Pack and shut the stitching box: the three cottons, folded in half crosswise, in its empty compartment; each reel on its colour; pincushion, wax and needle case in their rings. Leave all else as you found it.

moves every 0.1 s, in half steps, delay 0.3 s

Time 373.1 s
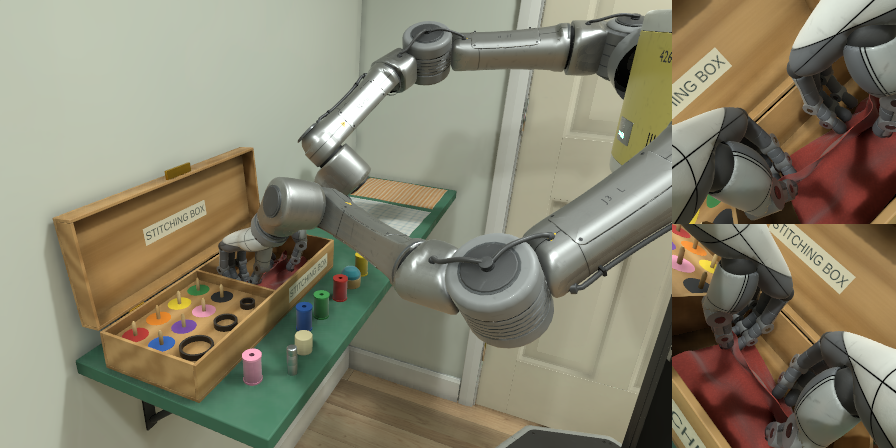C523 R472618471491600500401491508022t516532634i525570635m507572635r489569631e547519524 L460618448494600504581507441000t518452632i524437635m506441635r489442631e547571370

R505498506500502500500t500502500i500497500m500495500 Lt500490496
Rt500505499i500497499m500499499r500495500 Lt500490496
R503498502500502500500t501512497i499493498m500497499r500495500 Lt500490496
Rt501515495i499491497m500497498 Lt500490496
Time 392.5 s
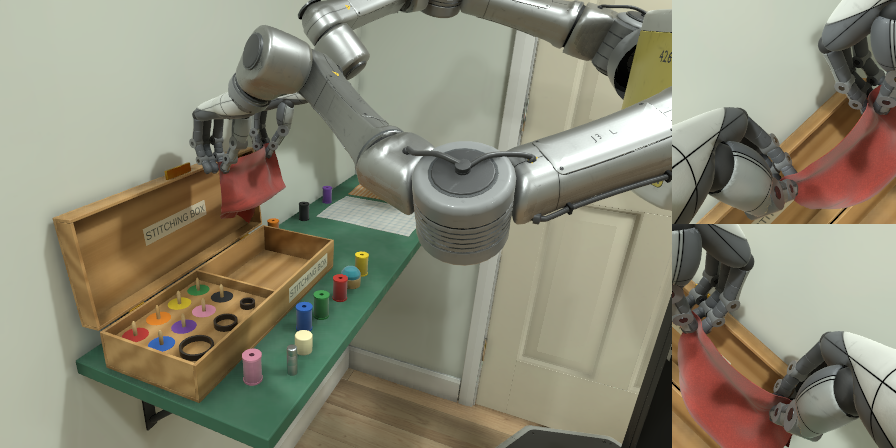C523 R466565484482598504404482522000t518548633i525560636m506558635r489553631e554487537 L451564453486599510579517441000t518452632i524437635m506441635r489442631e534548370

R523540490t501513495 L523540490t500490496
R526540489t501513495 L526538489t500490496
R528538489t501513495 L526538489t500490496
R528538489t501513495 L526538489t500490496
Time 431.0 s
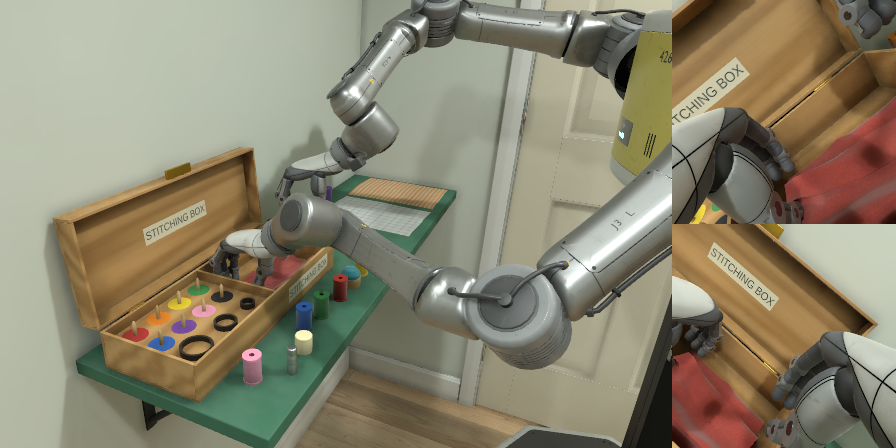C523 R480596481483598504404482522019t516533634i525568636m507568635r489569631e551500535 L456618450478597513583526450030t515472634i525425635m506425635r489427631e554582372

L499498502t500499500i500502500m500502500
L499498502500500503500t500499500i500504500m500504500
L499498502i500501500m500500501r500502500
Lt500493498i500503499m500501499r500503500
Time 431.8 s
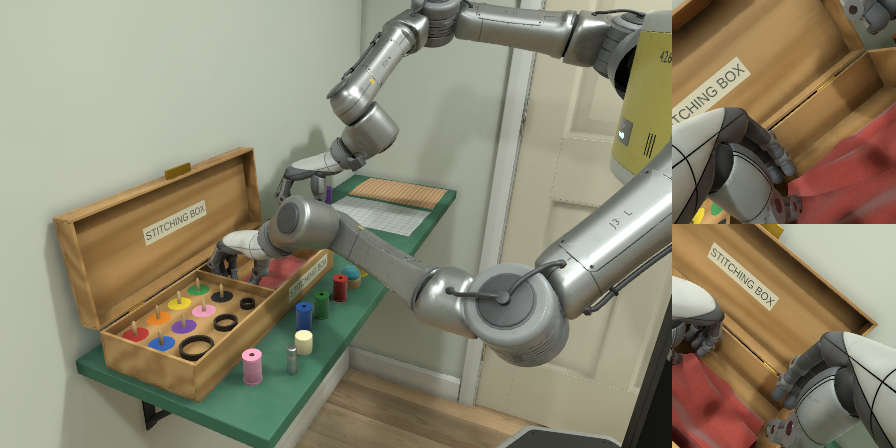C523 R480596481483598504404482522019t516533634i525568636m507568635r489569631e551500535 L455618450476596514582528450017t516464633i525432635m506430635r489433631e554581373

Lt499505501m500500501r500497500
Lt499506502i501497501
hold
hold
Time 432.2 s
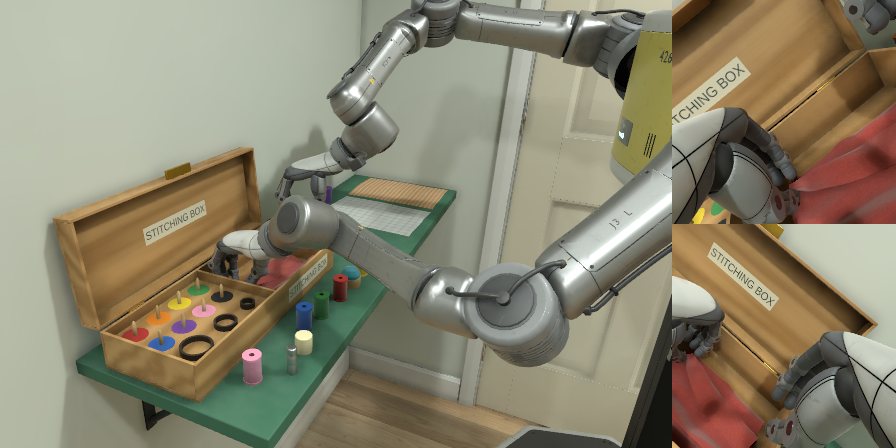C523 R480596481483598504404482522019t516533634i525568636m507568635r489569631e551500535 L455618450476596514582528450014t516463633i524433634m506431635r489433631e554582373

hold
L502496501502500501500
L502496501505498506500
L500494503506498512500
L500494503507496513500
L500494503507496513500
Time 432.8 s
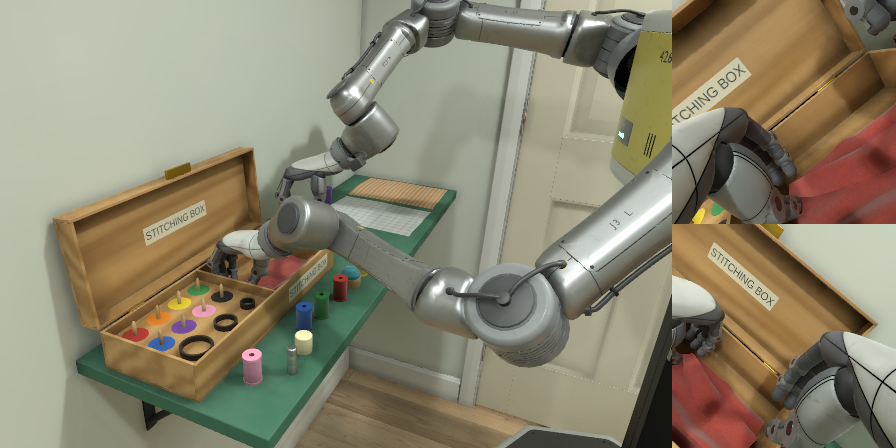C523 R480596481483598504404482522019t516533634i525568636m507568635r489569631e551500535 L455618451474595515582530451019t516467634i525432635m506432636r489431631e555582373

L500496503507496513500
L498494503507496513500t500498500m500501500r500502500
L499496504506496512500i500502500
L498494503506496512500t500497500m500503500r500503500
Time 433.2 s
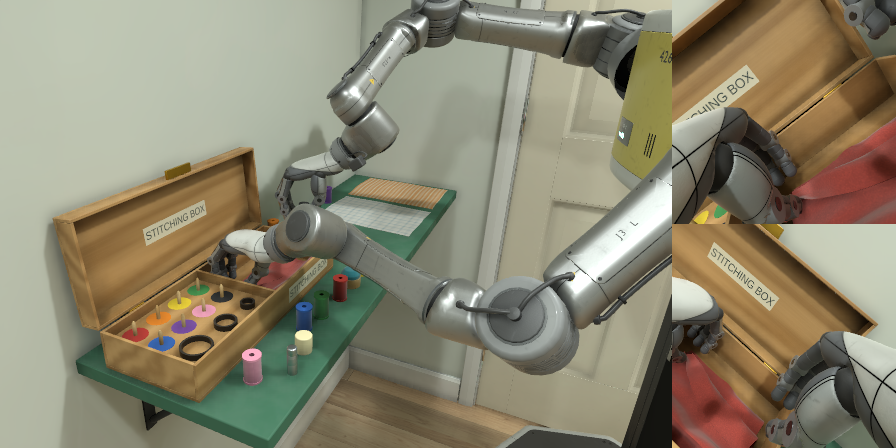C523 R480596481483598504404482522019t516533634i525568636m507568635r489569631e551500535 L454617451465592519580540455019t516467634i525432635m506432636r489431631e559587374

L499496504507496513500t500496499m500502499r500504500
L498496506506494512500t501492498i499503499m500503499r500505500
L498498506504492511500t500499500i500502500r500501500
L496500505503494510500t500498500i500501500m500501500r500502500
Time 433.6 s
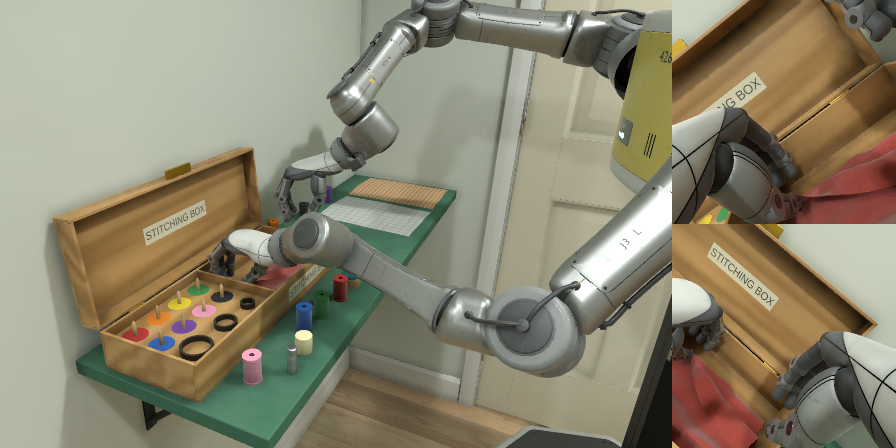C523 R480596481483598504404482522019t516533634i525568636m507568635r489569631e551500535 L452616452457587523577549460014t516464634i525433635m506434635r489435631e564592378

L499500504502496504500t500493498i499504499m500502499r500502500
Lt500502500i500501500m500500501r500498500
Lt499504501r500497500
hold
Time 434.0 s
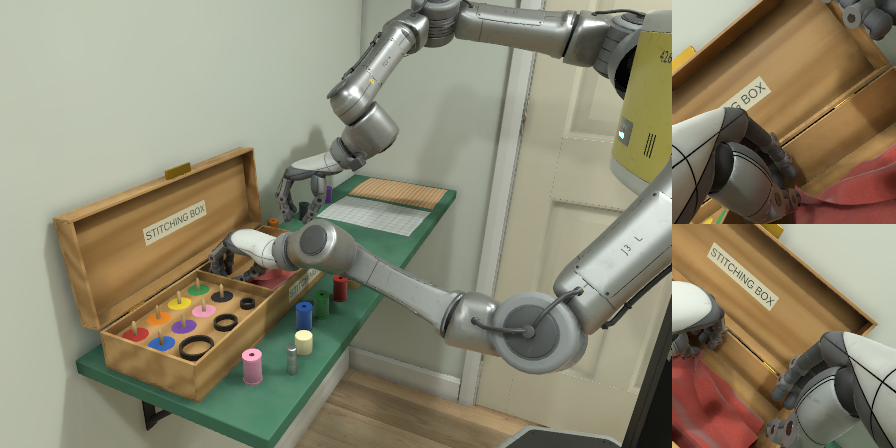C523 R480596481483598504404482522019t516533634i525568636m507568635r489569631e551500535 L451616453451584523576554464006t517459633i524436635m506436635r489438631e567595383

hold
hold
R505498504 L504500505498500499500t500501500i500499500m500499499
R507498508t500499500i500501500m500501500r500501500 L504504511498500496500r500499500
R510496513 L505504514498500496500t500501500m500499500
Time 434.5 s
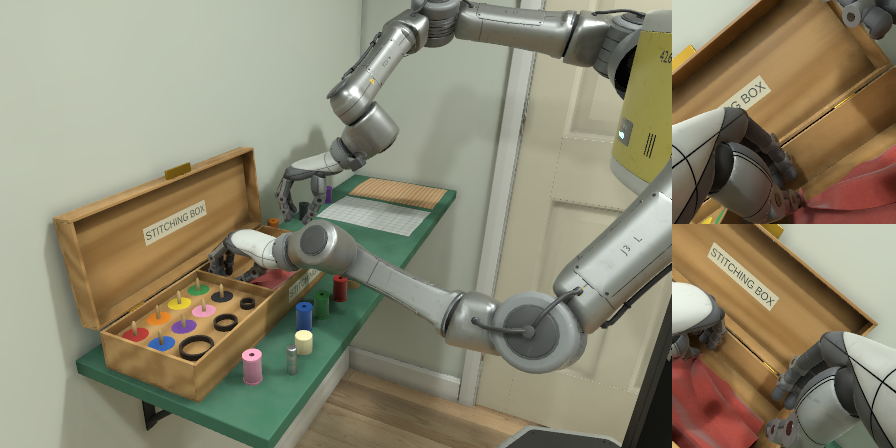C523 R480596481483598504404482522019t516533634i525568636m507568635r489569631e551500535 L451616453451584523576554464010t516463634i525436635m506436636r489435631e567595384

R512496517r500501500 L506502515t500501500
R516496522t500499500i500501500m500501500r500501500 L508498516498500499500
R517496523t500499500m500501500r500501500 L509498517
R516496525t500498500i500501500m500502500r500502500 L509496517
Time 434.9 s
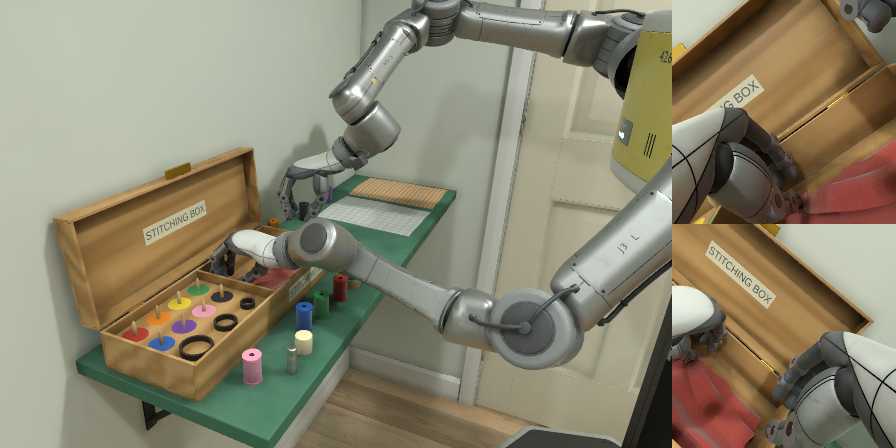C523 R482596483483598504404482522021t516532634i525569636m507569635r489570631e552499537 L452617456453585522577552464012t516464634i525436635m506435635r489434631e567595385

R516496525t500499500r500501500 L511498516
R517496523t500498500i500501500m500502500r500501500 L510498513
R517494523t500499500r500501500 L509498514
R517494523t500498500i500502500r500502500 L511498516
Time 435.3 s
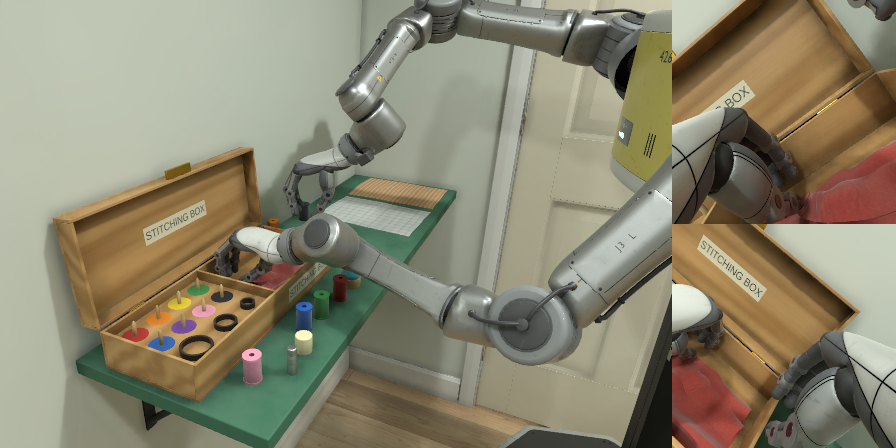C523 R485595488483598504404482522024t515531634i525570636m507571635r489571631e554498542 L454617459453586521578551464013t516464634i525436635m506435635r489434631e568595388

R516494525t500499500r500501500 L511498516
R516496522t500499500i500502500m500501500r500501500 L509498514
R515496524 L509498514
R517496523t500498500i500501500m500502500r500502500 L510498513500500497500
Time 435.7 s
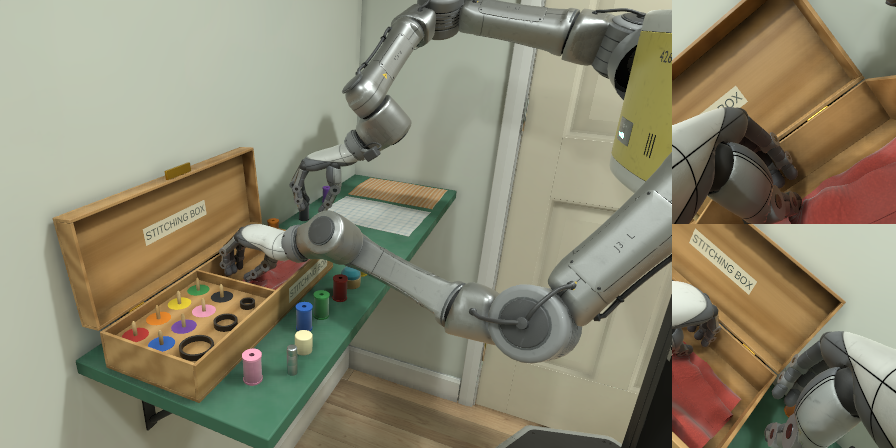C523 R488594494483598504404482522027t515529634i525572636m507572635r488573631e556496547 L455617462453586522578551464013t516464634i525436635m506435635r489434631e569596390

R517496523t500499500r500501500 L510498513
R515496519t500498500i500501500r500501500 L511496516
R511496516t500499500r500501500e505492506 L511498516e496496509
R509496512 L509498514e492494504
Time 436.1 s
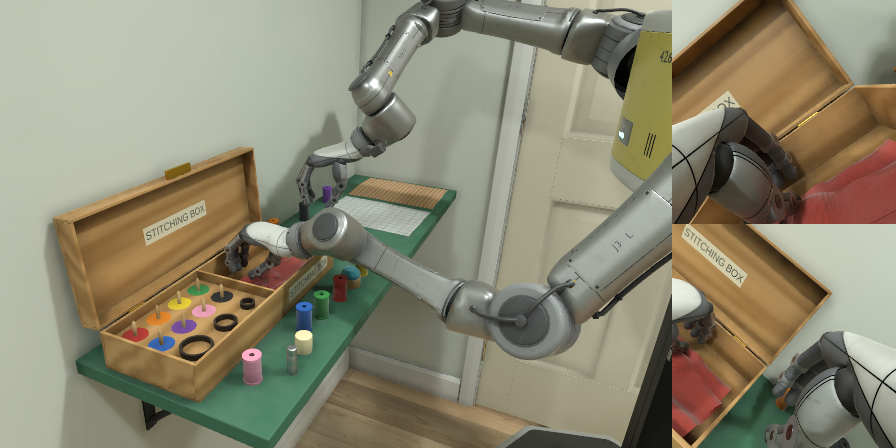C523 R491594499483598504404482522030t515528634i525574636m507574635r488574631e559495552 L457617466454586521578550464013t516464634i525436635m506435635r489434631e569596393

R506496505 L509498512e492492501
Le492494501
hold
hold
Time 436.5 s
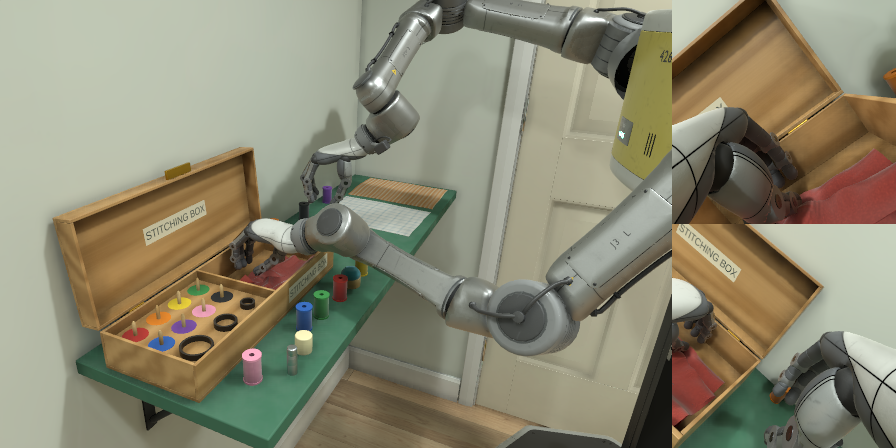C523 R493593502483598504404482522031t515527634i525574636m507574635r488575631e560493553 L459617469454586521578550464013t516464634i525436635m506435635r489434631e569596393

hold
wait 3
R502498497 L501490498498500496500i500499500
L500482497496500495500t500501500m500499500r500499500e473482487
R501498498 L500472497496500492500e460472477
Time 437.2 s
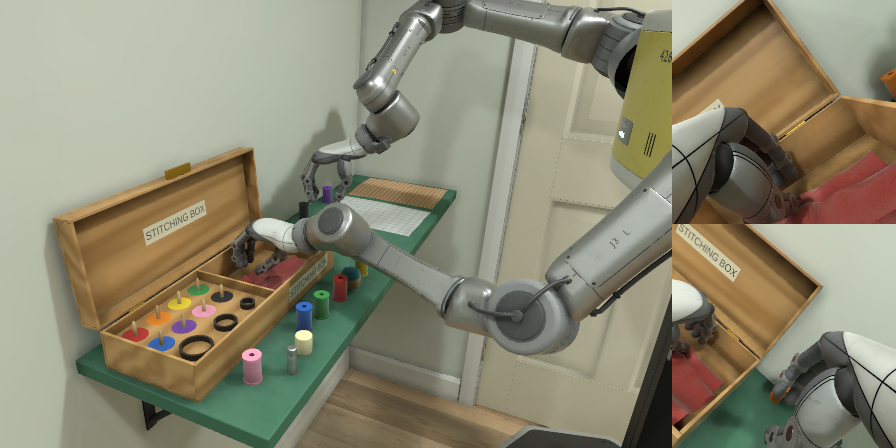C523 R493593502483598504404482522031t515527634i525574636m507574635r488575631e560493553 L459617469454586521578550463013t516464634i525436635m506435635r489434631e569595393

L500468497496500489500t500501500i500498500m500499500r500499500e457466477
L502460491494504485500t500501500m500499500r500499500e457462480
L505458484492506484500t500502500m500498500r500498500e458462476
L510460477491508483500t500501500r500499500
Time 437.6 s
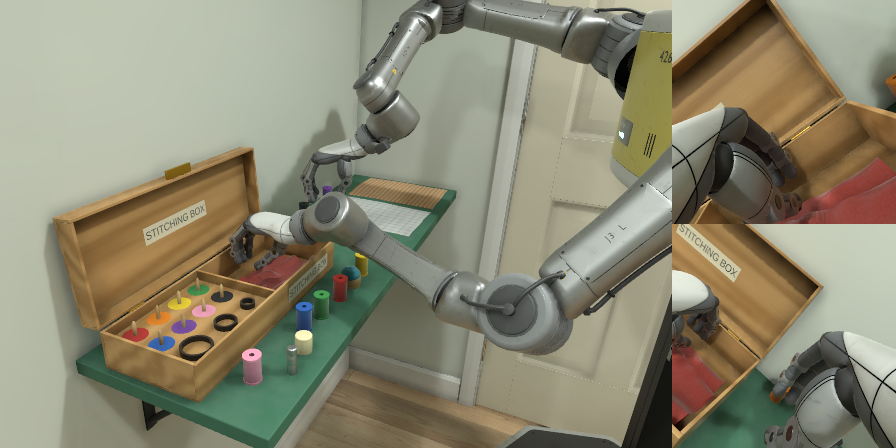C523 R493593501483598504404482522031t515527634i525574636m507574635r488575631e560493553 L459613469459589519581545462015t516465634i525434635m506434635r489433631e562591389

L512464471491510483500t500502500i500498500r500498500
L513466470491512483500t500501500m500499500r500499500
L514468468491512483500t500501500m500499500r500499500
L512470474492510484500t500501500
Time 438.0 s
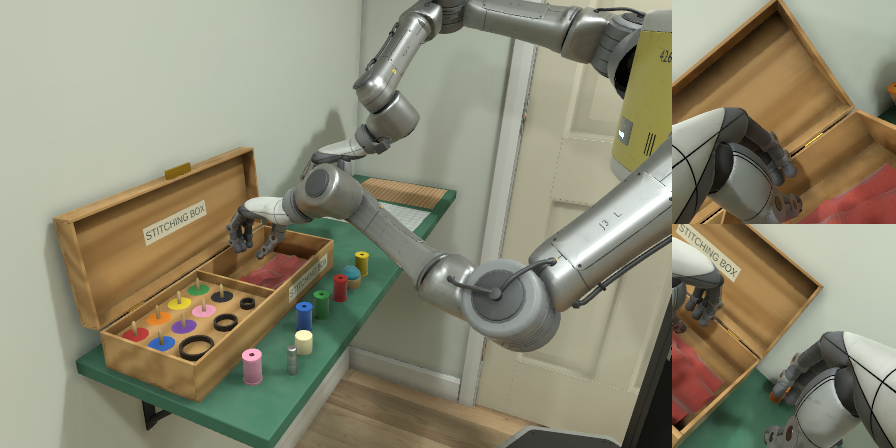C523 R493593501483598504404482522031t515527634i525574636m507574635r488575631e560493553 L460605464471595515583532455018t516467634i525432635m506432635r489431631e555584382

L510474477493508487500
L507480485494506491500
L506488489
L504492495500500497500
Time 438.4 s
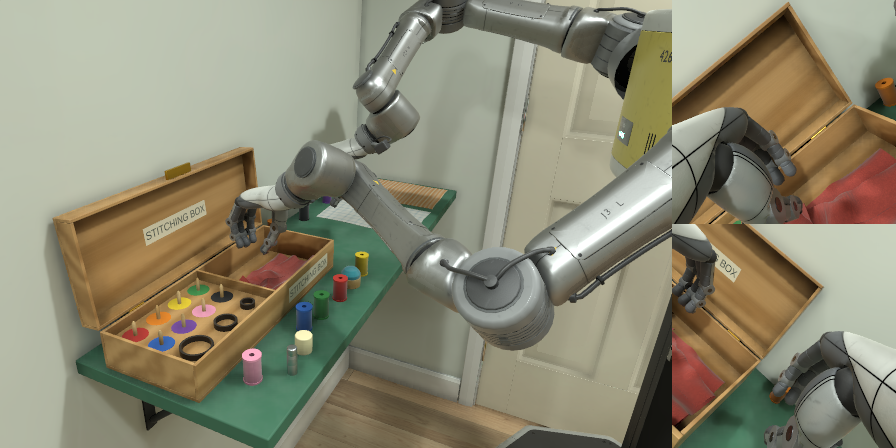C523 R493593501483598504404482522031t515527634i525574636m507574635r488575631e560493553 L463600458483598510583520448021t516468634i525431635m507431636r489431632e550577375

hold
hold
hold
L501500498497506500500m500499500r500499500
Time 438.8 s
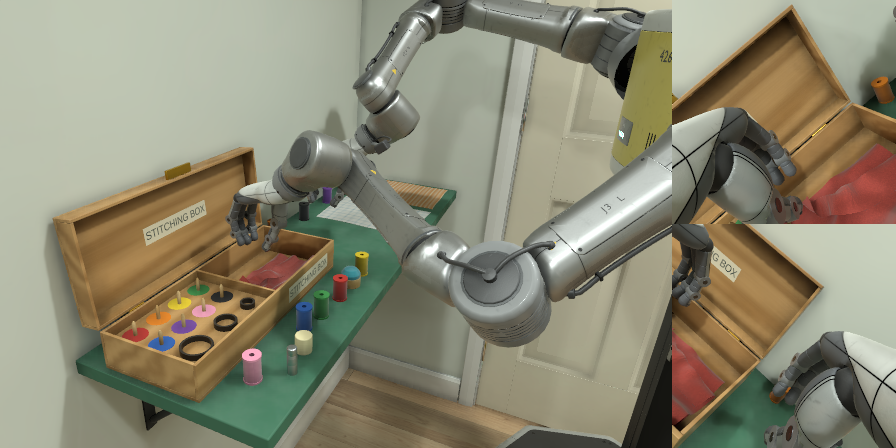C523 R493593501483598504404482522031t515527634i525574636m507574635r488575631e560493553 L464598457485598510583518446021t515468634i525431635m507431636r489431632e549575374

L500502497497512500500
L498504499497516500500
L498506499497522500500t500501500i500499500
L497506498496528502500
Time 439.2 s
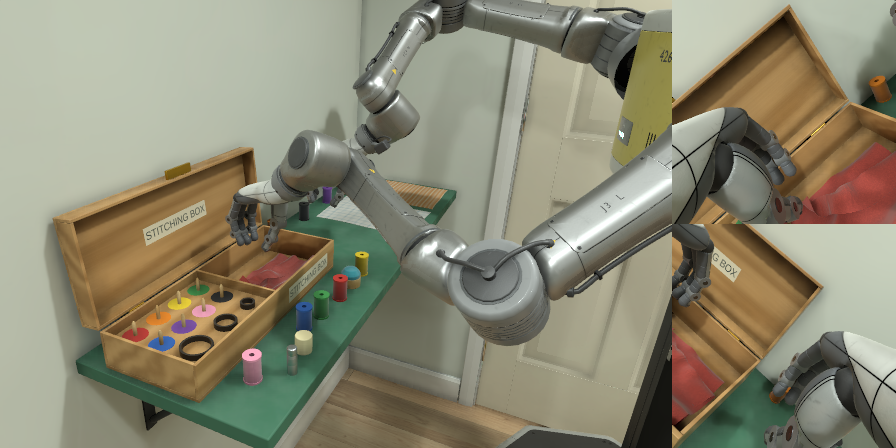C523 R493593501483598504404482522031t515527634i525574636m507574635r488575631e560493553 L464599457486599509580517443021t515468634i525431635m507430636r489430632e548574373

L496508499496532502500
L496508499494534501500
L496508499494534501500i500499500m500499500r500499500
L497508500494534501500
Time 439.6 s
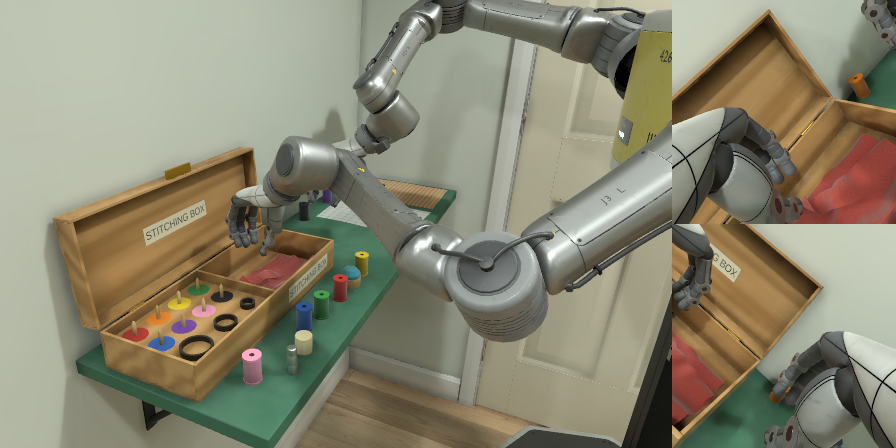C523 R493593501483598504404482522031t515527634i525574636m507574635r488575631e560493553 L463601457486599508567515428022t515469634i525430635m507430636r489430632e545570371

L496508499494532501500t500501500
L496508499494532501500
R503498500 L496508499496532499500
L497508500496534499500
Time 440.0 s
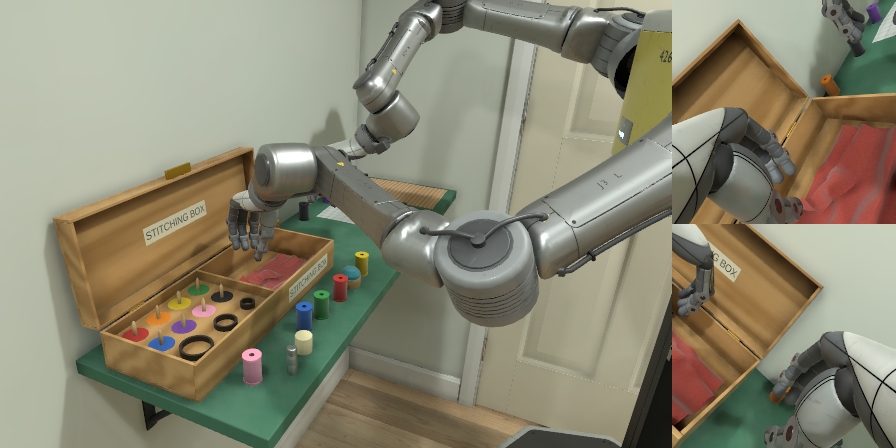C523 R493593501483598504404482522031t515527634i525574636m507574635r488575631e560493553 L461603457488599507547512413024t515469634i525429635m507429636r489429632e541563370

L497508500494534501500m500499500r500499500
L498508499494534501500
L497508500494532501500t500501500i500499500
L496508499493532500500
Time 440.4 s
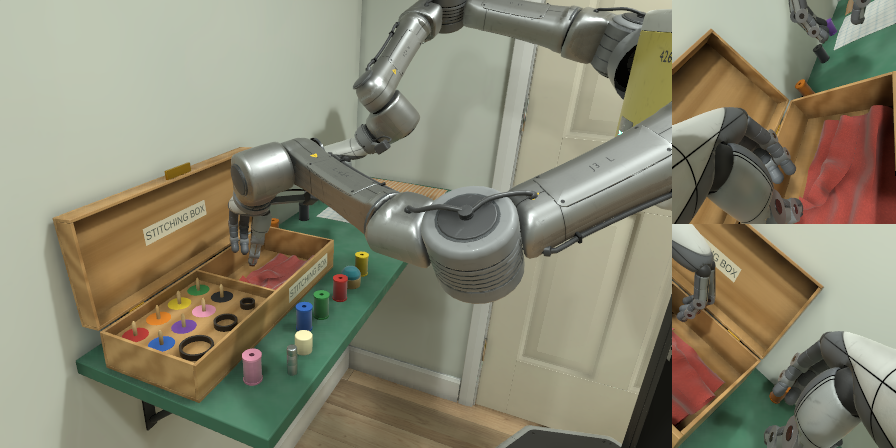C523 R493593501483598504404482522031t515527634i525574636m507574635r488575631e560493553 L460606457489599506524508403024t515470634i525429635m507429636r489428632e537557374

L497508500492534501500
L497506500493534502500
L497508500494532501500
L498512499494526501500
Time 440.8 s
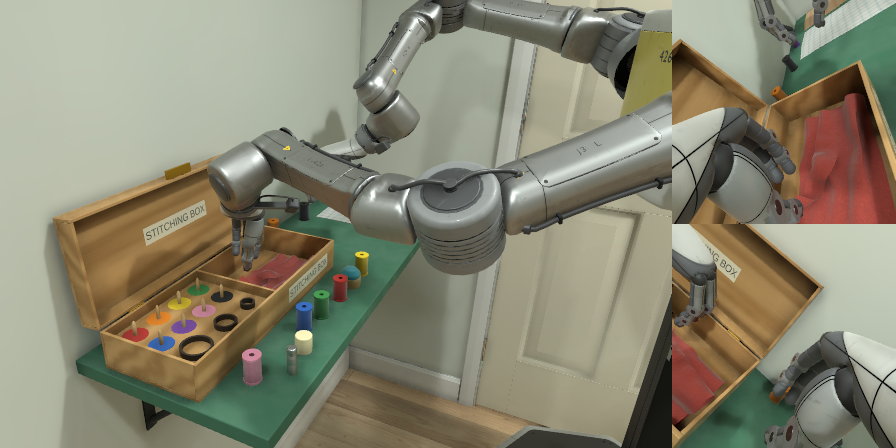C523 R493593501483598504404482522031t515527634i525574636m507574635r488575631e560493553 L459608457490599504499504400026t515471634i525428635m507428636r489428632e534552382

L500514500494520501500
L501518498497512500500
L506518499
L506514499
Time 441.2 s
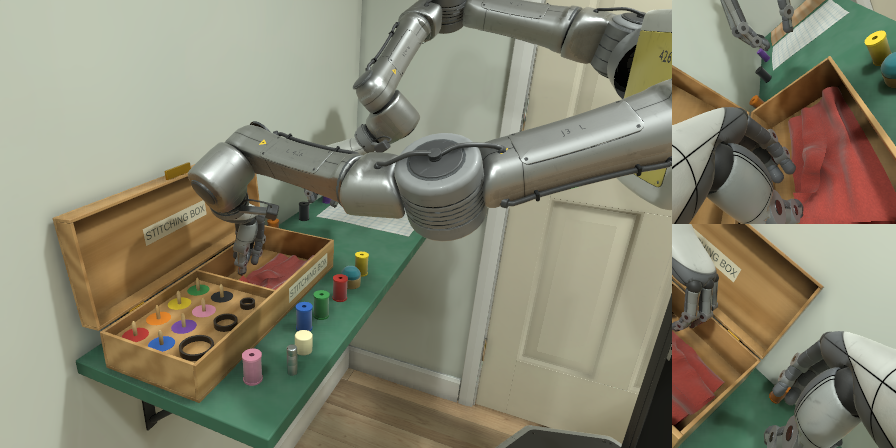C523 R493593501483598504404482522031t515527634i525574636m507574635r488575631e560493553 L457611457490599503479500402026t515471634i525428635m507428636r489428632e532547394

L505508496
L504502498
hold
hold
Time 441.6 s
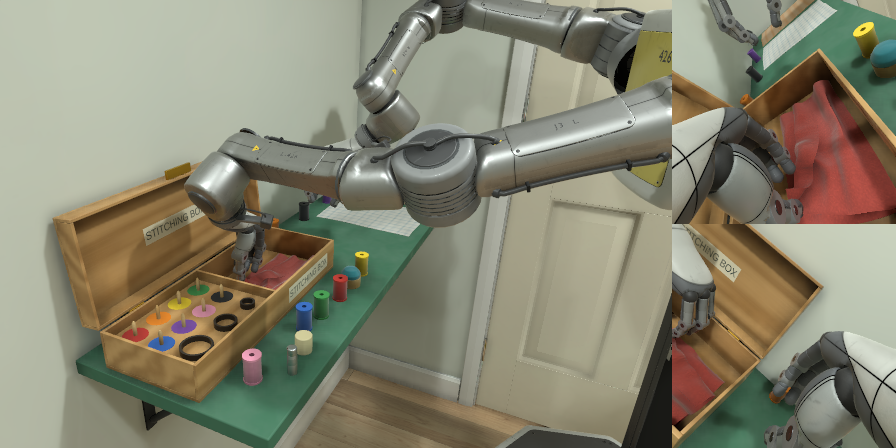C523 R493593501483598504404482522031t515527634i525574636m507574635r488575631e560493553 L457615457490599503477500403026t515471634i525428635m507428636r489428632e532547398

hold
hold
hold
L510496497
L512494497
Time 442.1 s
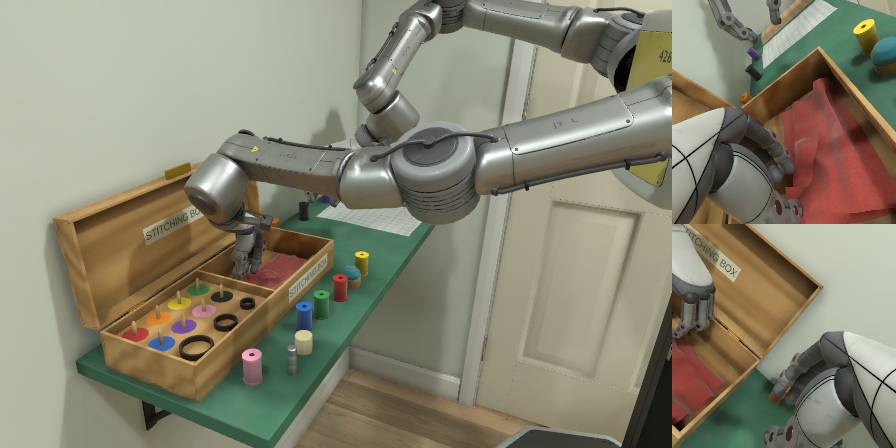C523 R493593501483598504404482522031t515527634i525574636m507574635r488575631e560493553 L457615457490599502477500403026t515471634i525428635m507428636r489428632e532546399

hold
hold
hold
hold
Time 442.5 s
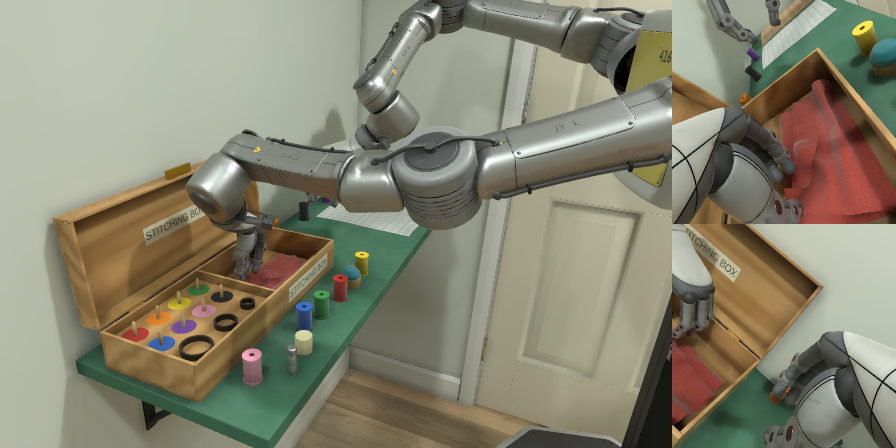C523 R493593501483598504404482522031t515527634i525574636m507574635r488575631e560493553 L458615457490599502477500403026t515471634i525428635m507428636r489428632e532548397

L503498500500502500500
L500500497498504499500
L504500498500504497500
L508496499
hold
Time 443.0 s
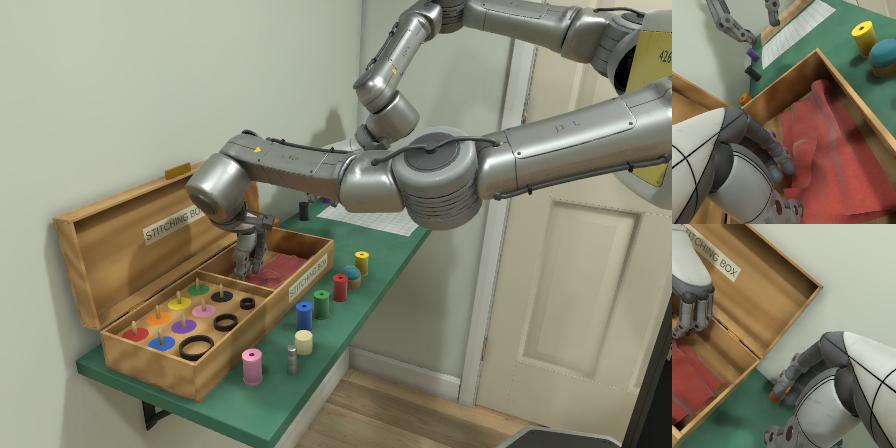C523 R493593501483598504404482522031t515527634i525574636m507574635r488575631e560493553 L457615457490599503476500403026t515471634i525428635m507428636r489428632e532545402

hold
hold
hold
hold
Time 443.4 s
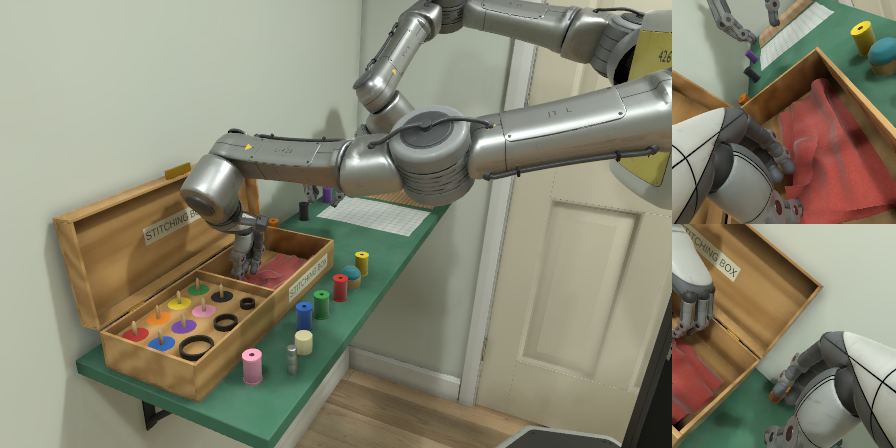C523 R493593502483598504404482522031t515527634i525574636m507574635r488575631e560493553 L457616457491600503475500403026t515471634i525428635m507428636r489428632e532543406

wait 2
L508496496500496500500
L508498496500490500500
L508500496500486500500
L508500496500484500500e501516463
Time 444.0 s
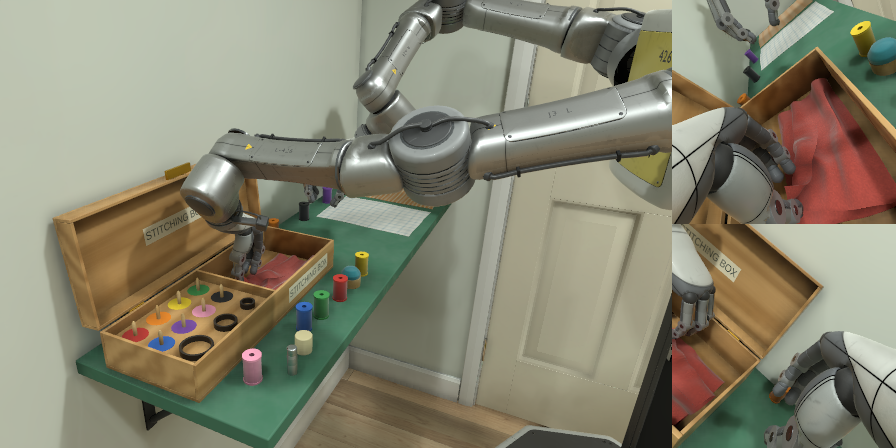C523 R493593501483598504404482522031t515527634i525574636m507574635r488575631e560493553 L456616457491600502476500403026t515471634i525428635m507428636r489428632e532543406

L505502496500486500500
L507504498500490500500
L506506499
L506506499
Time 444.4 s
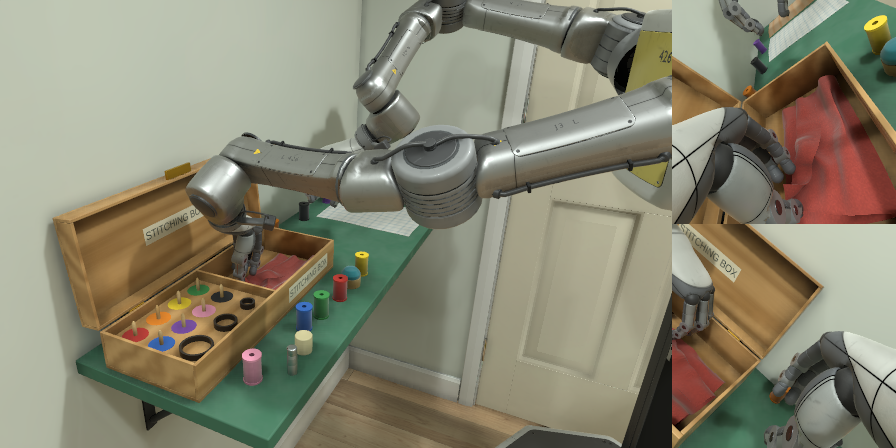C523 R493593501483598504404482522031t515527634i525574636m507574635r488575631e560493553 L457617457492600501487499401026t515471634i525428635m507428636r489428632e532547396

L506506499
hold
hold
hold
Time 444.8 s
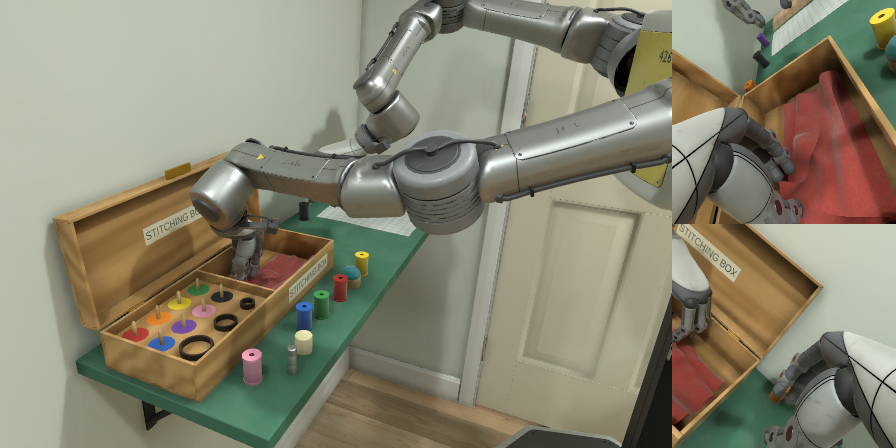C523 R493593501483598504404482522031t515527634i525574636m507574635r488575631e560493553 L457619457492600501488500401026t515471634i525428635m507428636r489428632e532549396

Lt500498500i500502500m500502500r500502500
Lt500495499i500501500m500502499r500505500
L506496499t500499500m500502500r500502500
Lt500499500m500501500r500501500
Lt500495499i500502500m500502500r500503500
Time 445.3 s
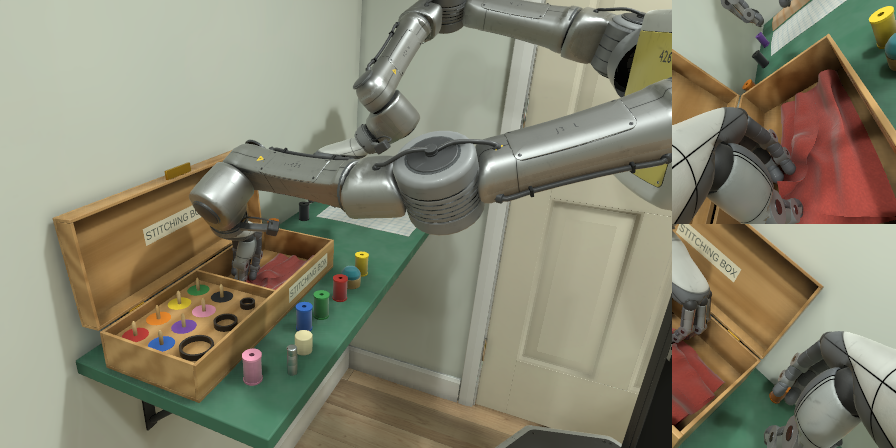C523 R493593501483598504404482522031t515527634i525574636m507574635r488575631e560493553 L457619457492600501488500401023t515469634i525429635m507430635r489430632e532549396

Lt500500501i500500501r500502500
L506496499t500499500i500503500m500502500
Lt500497499r500502500
Lt501489497i499506498m500504499r500504500
Lt499500500i500501500m500501500r500500499
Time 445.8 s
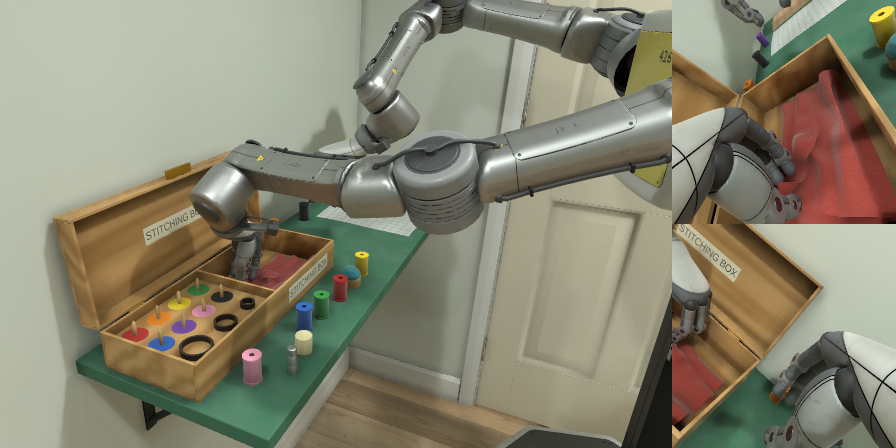C523 R493593501483598504404482522031t515527634i525574636m507574635r488575631e560493553 L457619457492600501488500401019t516467634i525430636m507432635r489433632e532549397

Lt500498500i500502500m500501500r500502500
L506496499t499505502i500498501r500499500
Lt500501501i500502500m500501500
Lt500497499m500502499r500503500
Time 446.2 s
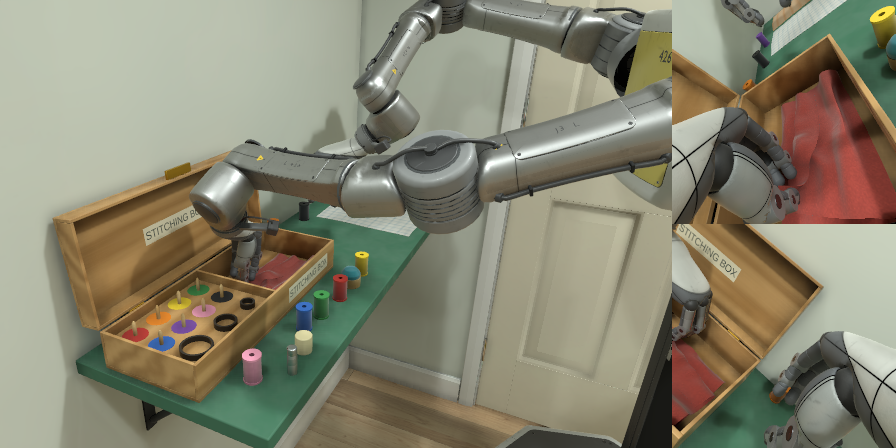C523 R493593501483598504404482522031t515527634i525574636m507574635r488575631e560493553 L457619457492600501488500401012t517462633i525434635m507434635r489435631e532548397

Lt500499500i500501500m500501500r500501500
Lt500498500r500501500
Lt500495499i500503499m500501500r500502500
Lt500500501i500502500m500502500r500501500
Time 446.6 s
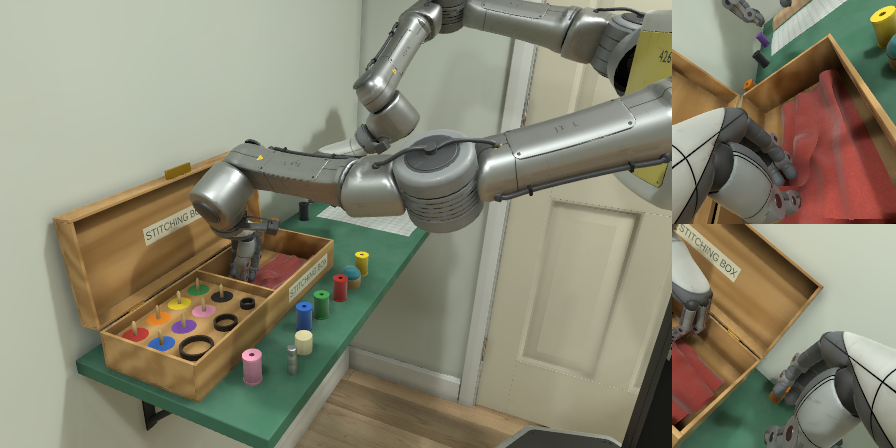C523 R493593501483598504404482522031t515527634i525574636m507574635r488575631e560493553 L457619457492600501488500401010t517462634i525435635m507436635r489437631e532548397

L506496499t500499500i500501500m500501500r500503500
Lt500493498i499503499m500502499r500503500
Lt501485495i499507498m500504499r500503500
Lt501486495i499507498m500504499
Lt500491496r500501500
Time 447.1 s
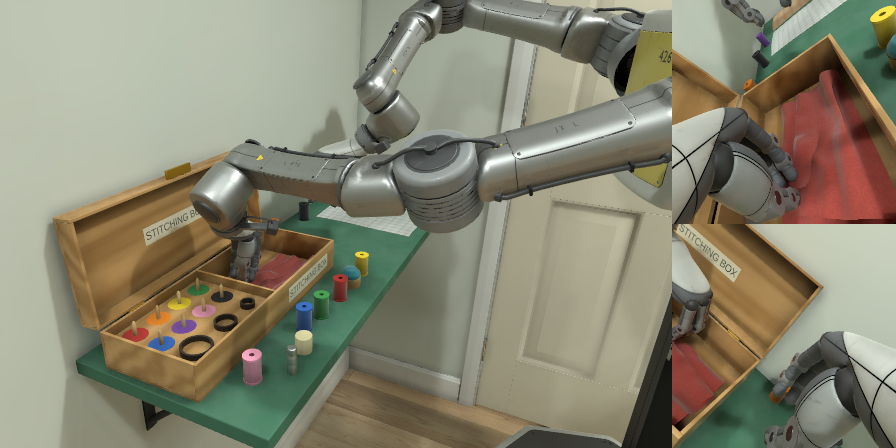C523 R493593501483598504404482522031t515527634i525574636m507574635r488575631e560493553 L457619457492600501488500401006t517460634i525437635m506437635r489439632e532548397

L507496500t500493497i499506498m500502499r500501500
Lt500493498r500501500
Lt500493498
Lt500492497r500501500
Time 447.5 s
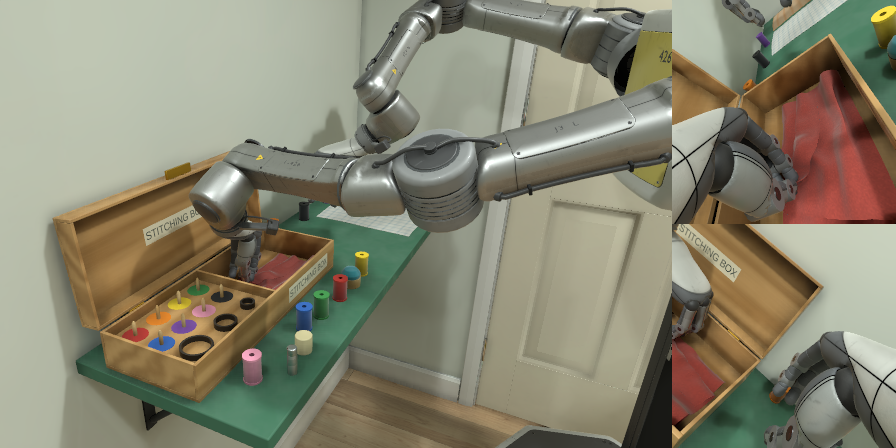C523 R493593501483598504404482522031t515527634i525574636m507574635r488575631e560493553 L457619457492600501488500401000t519451631i524440634m507441634r489442631e532548397

Lt500492497i499507498m500502500
Lt500492497r500501500
Lt500492497r500501500
Lt500491496i499508497m500502499r500501500
Lt500491496r500501500
Lt500491496
